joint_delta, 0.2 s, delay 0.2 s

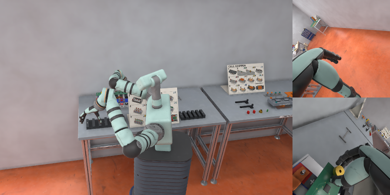R joints 105 29 119 89 -115 -82 108, 282 -612 135, 0 0 -100, -98 -22 0, 26, tips 13 20 105, 20 58 105, 6 58 105. L joints 115 94 -54 109 145 -124 89, 399 300 456, 0 0 -100, -100 0 0, 81, tips 13 10 103, 18 -89 104, 3 -90 105. Torso joints 242. Base. Camera 88 1380 1287, 2 -85 -52, -100 -4 4

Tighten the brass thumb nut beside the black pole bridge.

R504481498507508489511501t500500500i500500500m500500500 L497501500499498502496500 B500500500
